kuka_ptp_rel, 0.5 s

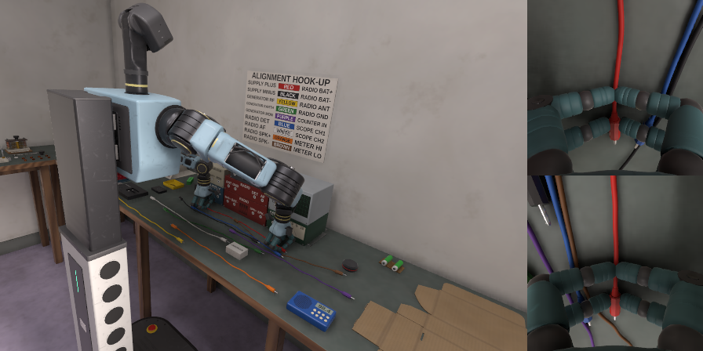R joints 47 60 -81 90 67 -62 46, 424 -327 770, 0 0 -100, 98 -20 0, 0, tips 19 -6 107, 19 7 107, -19 11 107, -19 -11 107. L joints 48 33 -82 89 54 -74 71, 427 129 771, 0 0 -100, -98 -22 0, 0, tips 19 6 108, 19 -7 108, -19 -12 108, -19 11 107. Torso joints 761. Base. Camera -397 -838 1403, 75 57 -32, 63 -77 10

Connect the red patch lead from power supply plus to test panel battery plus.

R: PTP_REL {A1 1.61, A2 3.73, A3 1.36, A4 5.97, A5 0.77, A6 -3.29, A7 1.38}
R: SET_thumb({thumb_x 0.0, thumb_y 1.8, thumb_z -0.5})
R: SET_index({index_x 0.0, index_y -2.3, index_z -1.5})
R: SET_middle({middle_x 0.0, middle_y -1.8, middle_z -1.4})
R: SET_ring({ring_x 0.0, ring_y 2.1, ring_z -1.4})
L: PTP_REL {A1 1.59, A2 2.35, A3 1.38, A4 5.62, A5 1.18, A6 -3.72, A7 1.66}
L: SET_index({index_x 0.0, index_y 1.4, index_z -0.6})
L: SET_middle({middle_x 0.0, middle_y 1.2, middle_z -0.5})
L: SET_ring({ring_x 0.0, ring_y -1.2, ring_z -0.5})
